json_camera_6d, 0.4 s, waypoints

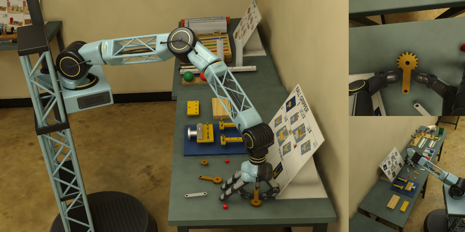R 309 308 1591, 8 85 52, -98 -3 20, 26, tips 0 -26 157, 30 125 157, 0 24 159, -30 124 157. Camera 1113, -7 -85 -52
{"arm": {"position": [0.309, 0.308, 1.591], "rotation": [-0.181, 0.524, -0.832, -0.980, -0.028, 0.195], "gripper": 0.026, "thumb": [0.000, -0.026, 0.157], "index": [0.030, 0.125, 0.157], "middle": [0.000, 0.024, 0.159], "ring": [-0.030, 0.124, 0.157]}}

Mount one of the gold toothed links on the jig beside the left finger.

{"arm": {"position": [0.309, 0.310, 1.593], "rotation": [-0.181, 0.524, -0.832, -0.980, -0.028, 0.196], "gripper": 0.019, "thumb": [0.000, -0.023, 0.158], "index": [0.030, 0.125, 0.156], "middle": [0.000, 0.020, 0.160], "ring": [-0.030, 0.124, 0.157]}}
